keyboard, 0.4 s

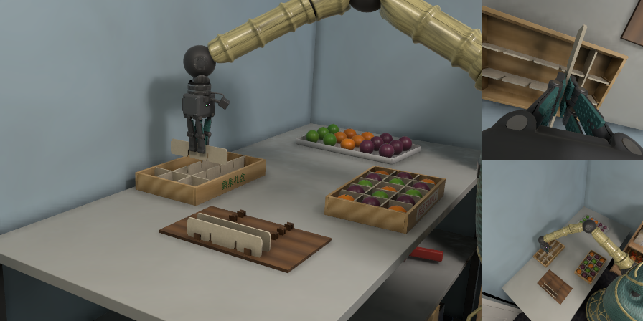R -104 421 1606, 0 100 -1, -55 0 -84, 3. Base. Camera 1321, 1 28 96, 100 -3 0

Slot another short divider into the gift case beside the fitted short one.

> a5 f13 w15 x3
